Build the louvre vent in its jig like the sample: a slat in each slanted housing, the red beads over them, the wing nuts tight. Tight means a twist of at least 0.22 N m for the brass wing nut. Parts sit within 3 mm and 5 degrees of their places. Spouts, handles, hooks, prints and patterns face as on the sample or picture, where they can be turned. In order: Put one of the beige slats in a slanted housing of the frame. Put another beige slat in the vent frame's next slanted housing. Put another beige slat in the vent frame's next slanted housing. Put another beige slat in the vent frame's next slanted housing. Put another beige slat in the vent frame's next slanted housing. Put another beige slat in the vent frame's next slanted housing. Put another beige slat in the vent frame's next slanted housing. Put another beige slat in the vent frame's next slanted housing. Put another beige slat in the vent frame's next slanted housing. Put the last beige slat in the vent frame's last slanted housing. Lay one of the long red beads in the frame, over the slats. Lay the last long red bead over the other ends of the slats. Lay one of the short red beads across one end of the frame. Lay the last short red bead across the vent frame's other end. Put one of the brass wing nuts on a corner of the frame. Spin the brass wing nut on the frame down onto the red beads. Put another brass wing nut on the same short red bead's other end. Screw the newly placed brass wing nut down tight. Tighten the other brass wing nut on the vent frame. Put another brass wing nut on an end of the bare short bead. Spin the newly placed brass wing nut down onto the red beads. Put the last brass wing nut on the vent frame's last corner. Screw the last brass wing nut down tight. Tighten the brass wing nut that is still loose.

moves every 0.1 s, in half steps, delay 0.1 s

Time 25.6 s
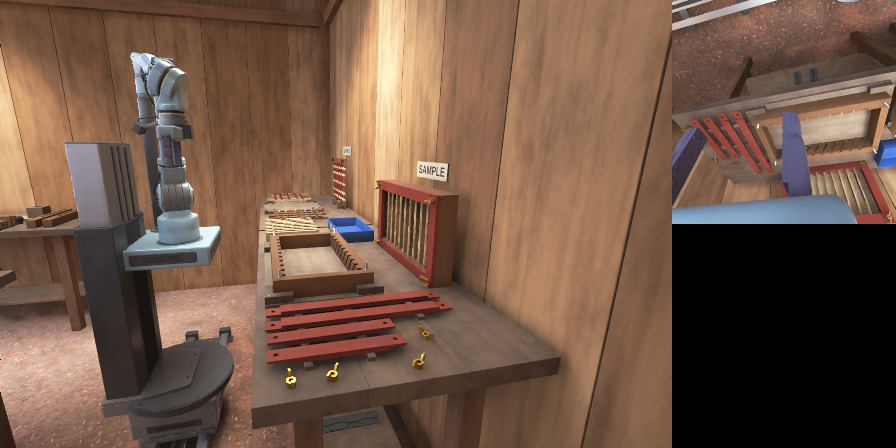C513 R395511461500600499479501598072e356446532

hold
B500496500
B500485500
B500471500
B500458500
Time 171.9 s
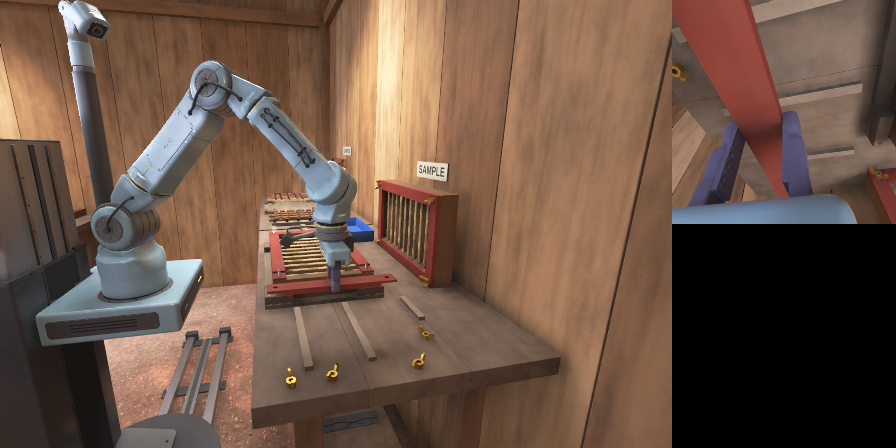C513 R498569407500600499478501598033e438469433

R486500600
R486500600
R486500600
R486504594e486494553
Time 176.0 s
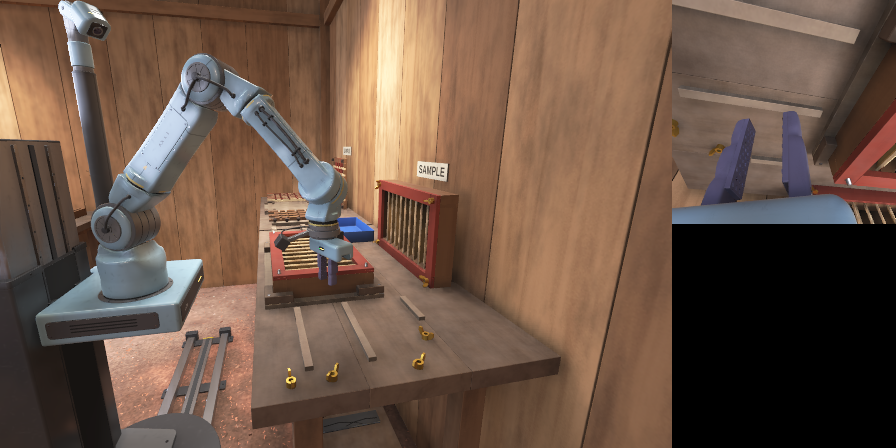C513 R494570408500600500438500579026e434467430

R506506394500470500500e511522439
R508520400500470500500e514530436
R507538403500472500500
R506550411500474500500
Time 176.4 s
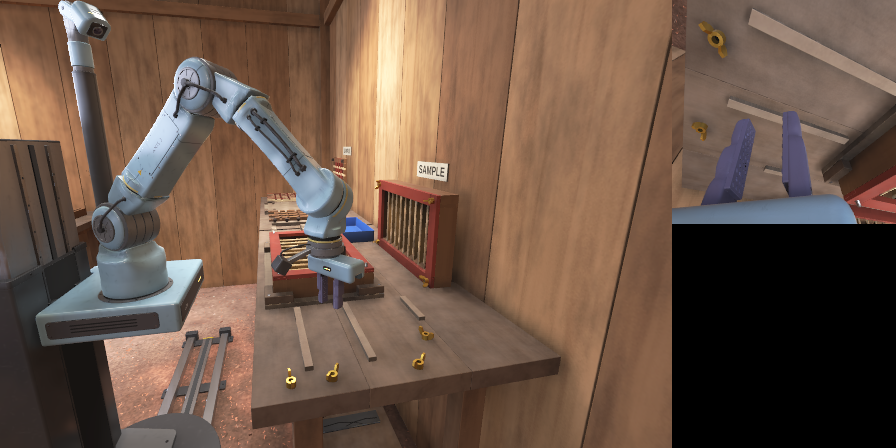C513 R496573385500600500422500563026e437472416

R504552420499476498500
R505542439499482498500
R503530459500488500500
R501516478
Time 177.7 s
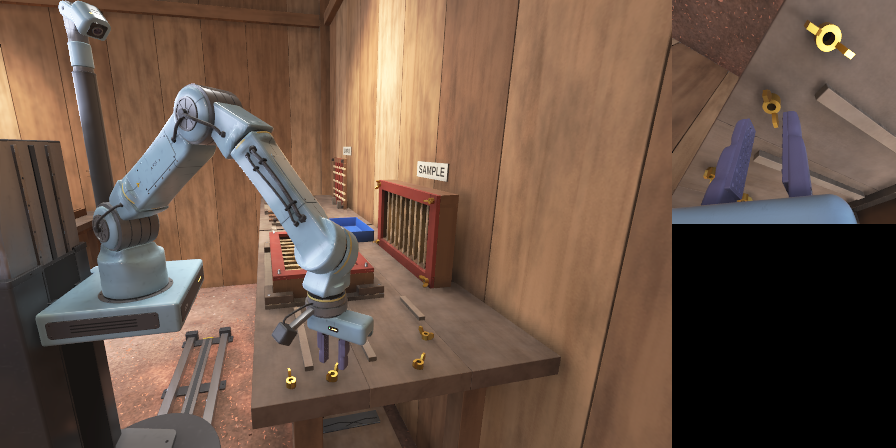C513 R497590368500600500412500548026e443487400

R502526499500500500500
R506518498
hold
R501502497
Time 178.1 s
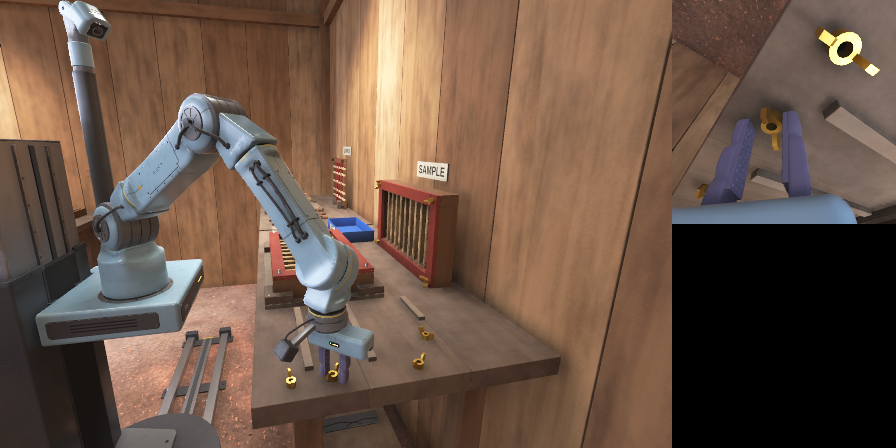C513 R497596367500600500412500548026e445490398

hold
hold
R501500502500500500474
hold
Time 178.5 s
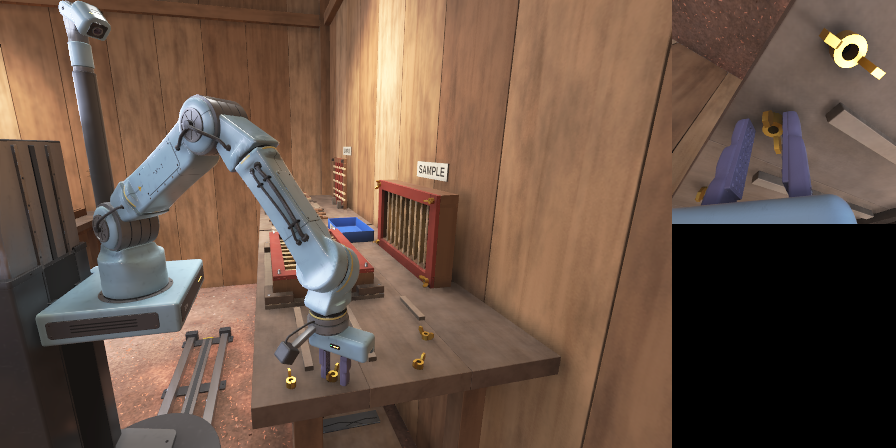C513 R497597367500600500412500548026e445491398

hold
hold
hold
hold
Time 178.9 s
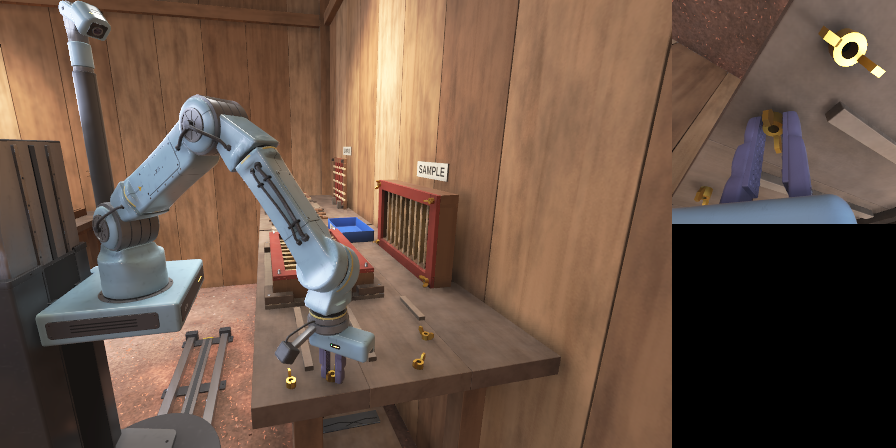C513 R497597367500600500412500548016e445491398

R500496500
R500486500
R501470502
R500448519
R498434543
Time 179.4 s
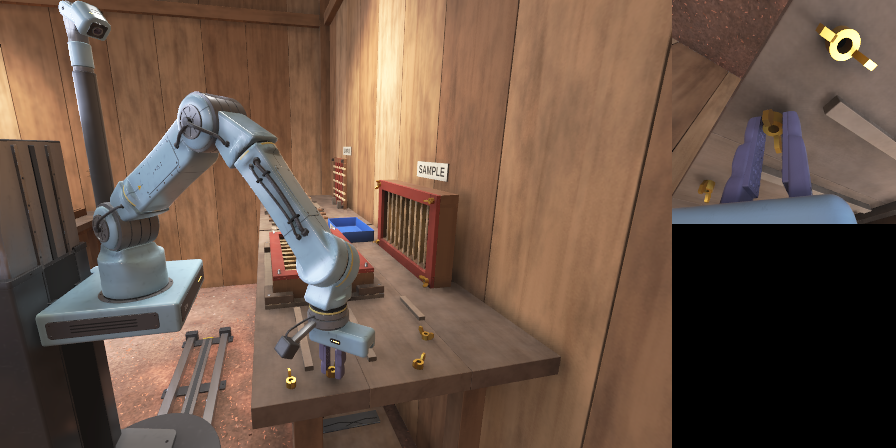C513 R497594367500600500412500548016e444489399

R497440573
R500452593
R500458606
R498460606
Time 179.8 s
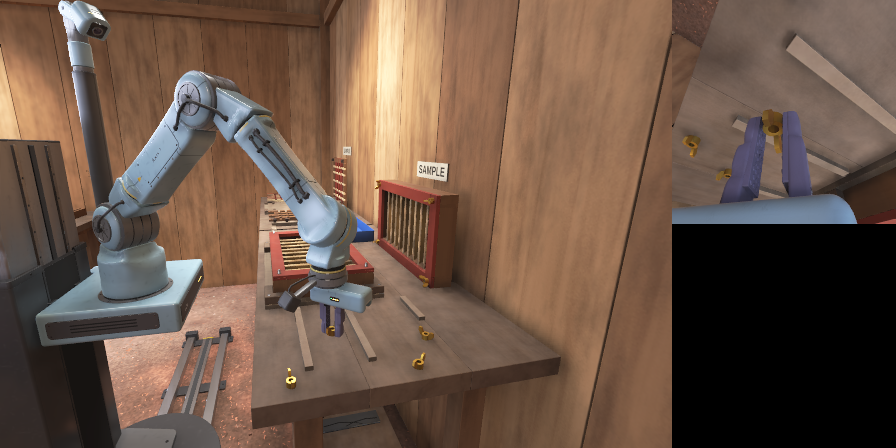C513 R497581382501600500412501548016e440478409

R500460604e485464568
R500462604
R500464606
R499470608
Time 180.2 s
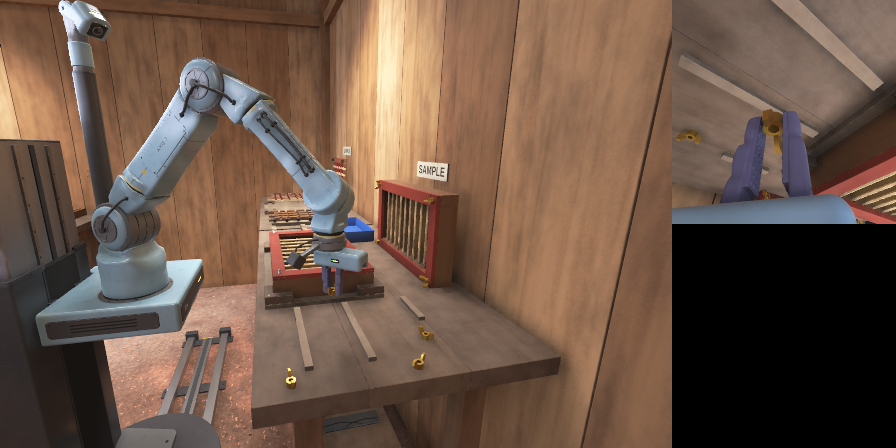C513 R497572405500600500412500548016e437470424

R499482608
R500492610
R500496610
R500500612
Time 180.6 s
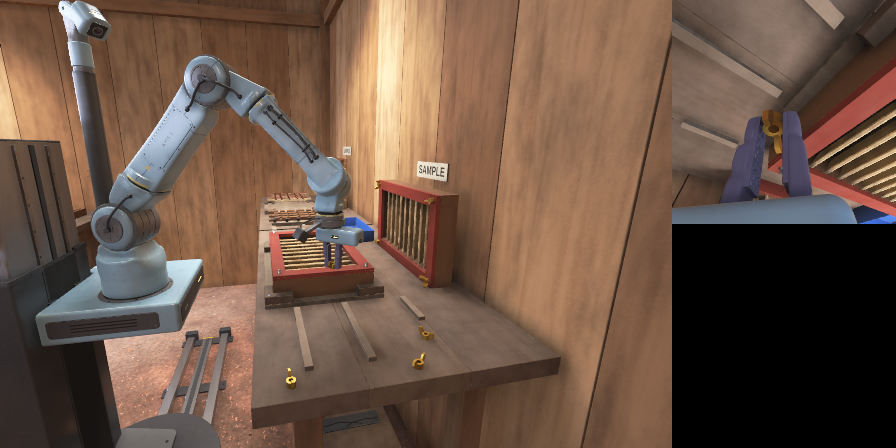C513 R497568429500600500412500548016e434466436

R500500612
R500500612
R498500613
R500500610
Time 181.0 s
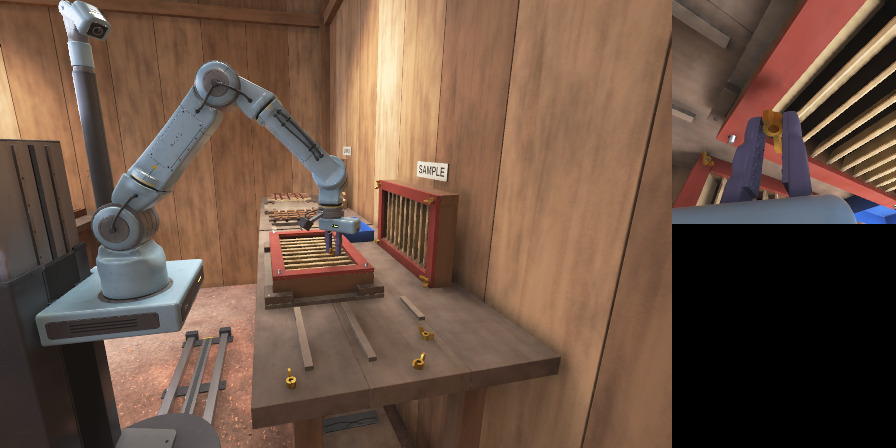C513 R497568454500600500412500548016e433466448

R500500610
R500500610
R500500612
R500500612e500520563
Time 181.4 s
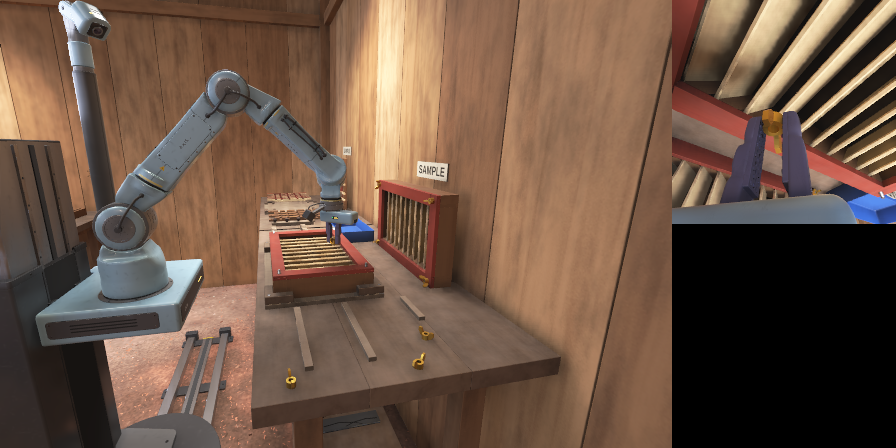C513 R497568481500600500412500548016e434469463

R498500613
R498500613
R500500612
R500500610
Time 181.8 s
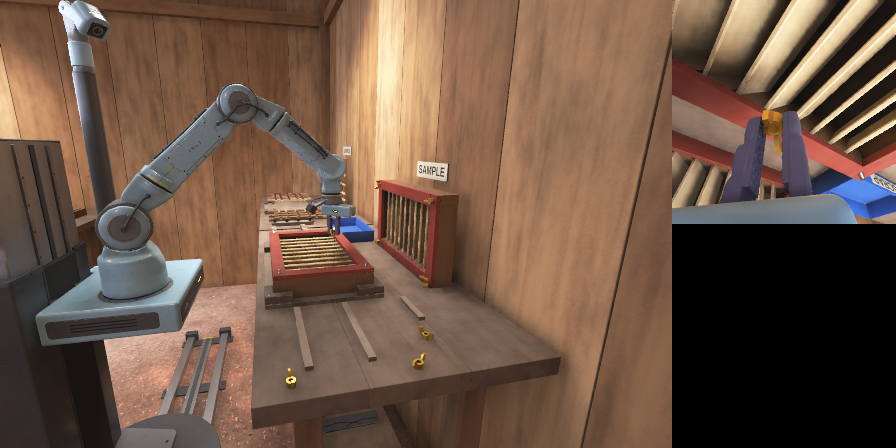C513 R497568506500600500412500548016e434475477

R500500612
R500500612
R499502608
R498504606
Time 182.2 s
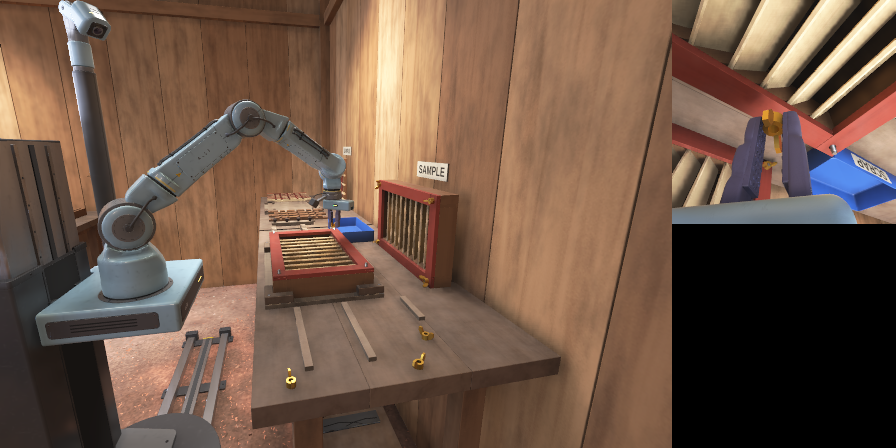C513 R497567527500600500412500548016e435482487

R499508596
R501514582
R501516559
R500514538
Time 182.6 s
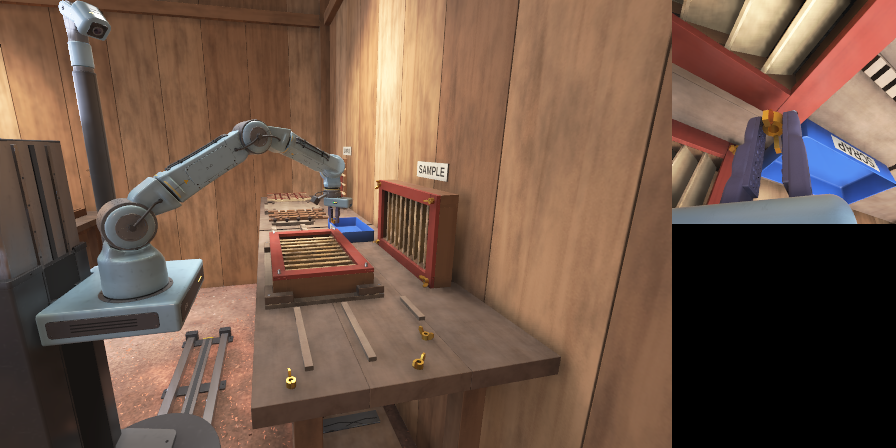C513 R497569548500600500412500548016e436494498

R499508517
hold
hold
hold
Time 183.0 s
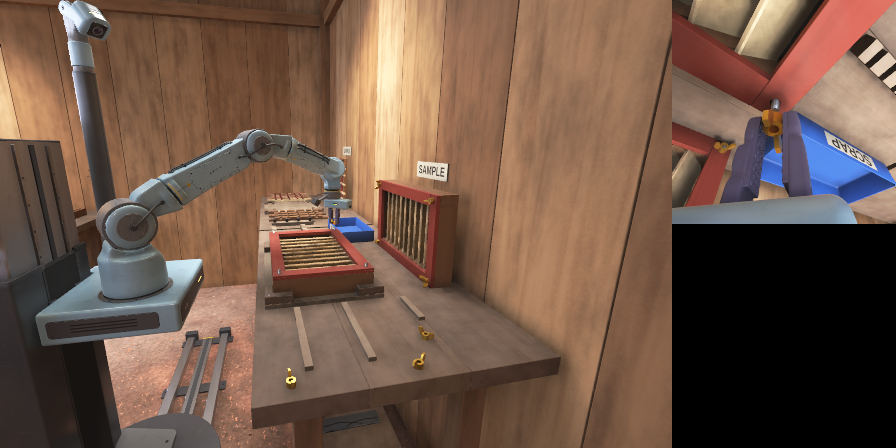C513 R497571553500600500412500548016e437499502

hold
R500508500
R501516502498500501500
R501518502
R500516500
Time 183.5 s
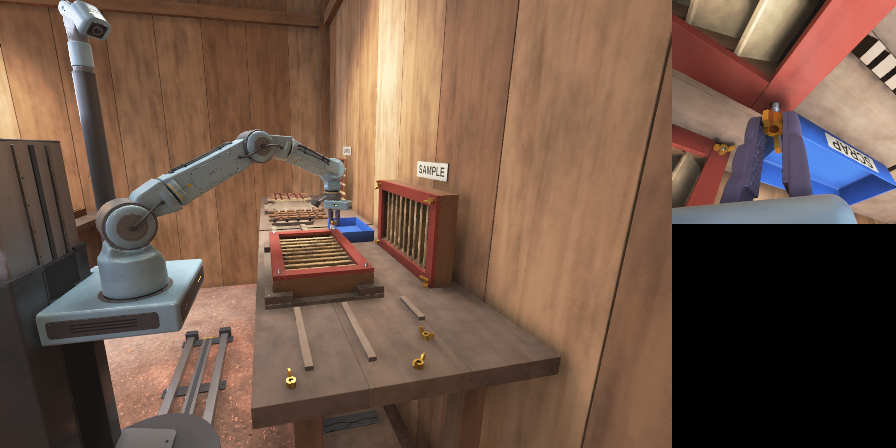C513 R497573553500600500412500548016e437500502

R499514498
R500512500500506500500
R503508503500542500500
R504502505500580500500
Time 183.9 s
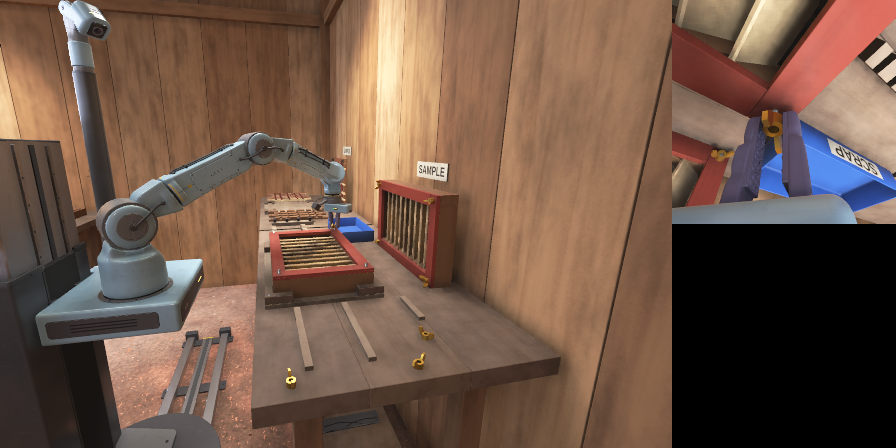C513 R497576553500600500415500553016e437501503

R506502504500598500500
R508502504500596500500
R507502502500580500500
R504502501500558500500
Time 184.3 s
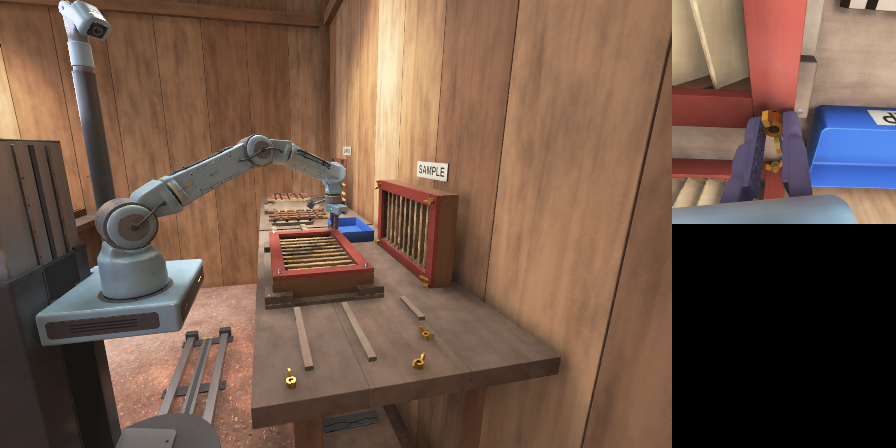C513 R498576554500600500460500592016e436503506

R504502501500530500500
R503502501500510500500
hold
hold
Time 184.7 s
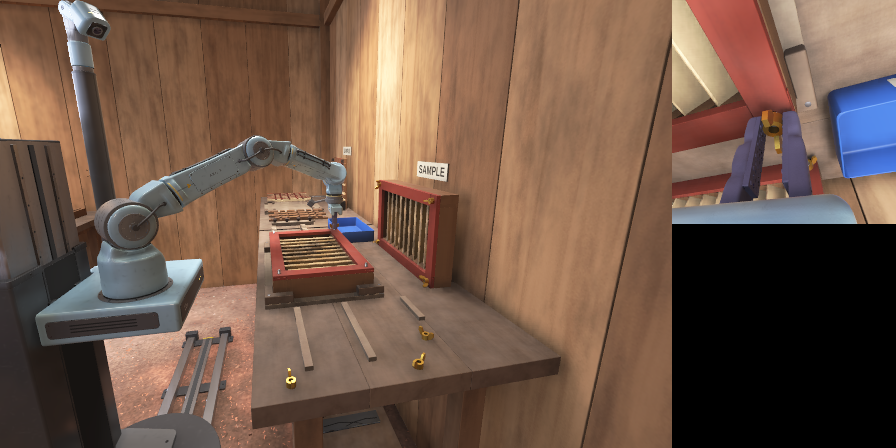C513 R498576554500600500487500599016e435504507

R502500499500498500528
R500498500
R501494504499498498500
R502490506
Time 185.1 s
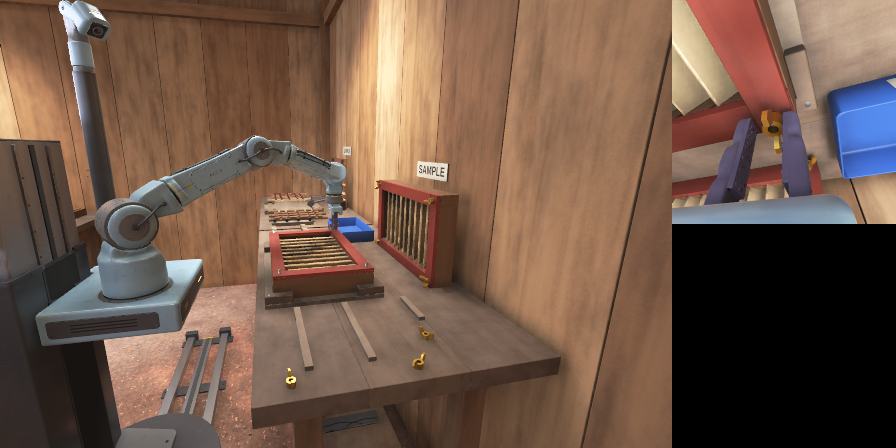C513 R498576554500600500486500599031e435504507

R507488508
R513488506
R523492494500496500500
R527498480500490500500
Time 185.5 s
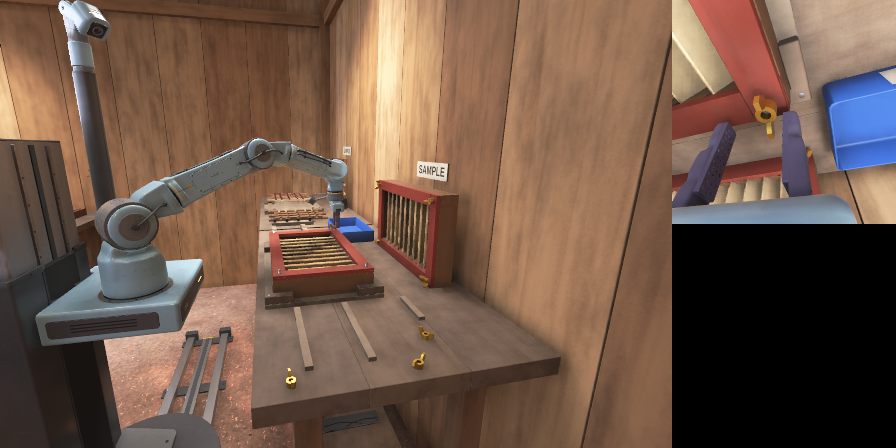C513 R500573556501600499485501599044e436506507

R519502470501488502500
R507500466502490499500
R495500461500490500500
R480500467500488500500
